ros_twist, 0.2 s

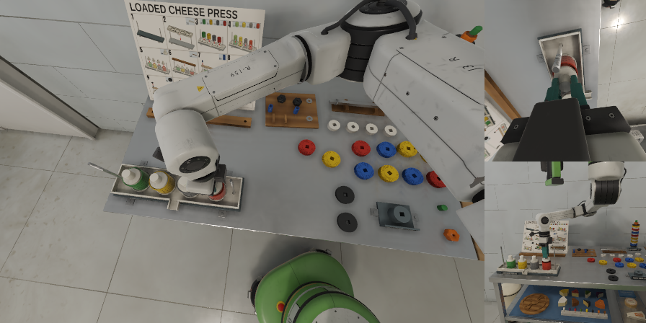R 635 198 120, 0 0 -100, -86 51 0, 23. Base. Head -24 69. Camera 493 172 582, 33 -15 -93, -41 -91 0

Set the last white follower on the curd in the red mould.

twist: {linear: {x: 0.001, y: 0.000, z: -0.023}, angular: {x: 0.00, y: 0.00, z: 0.00}}
gripper: {position: 0.015}
cmd_vel: {linear: {x: 0.000, y: 0.000}, angular: {z: 0.00}}
head: {pan: 0.00, tilt: 0.00}
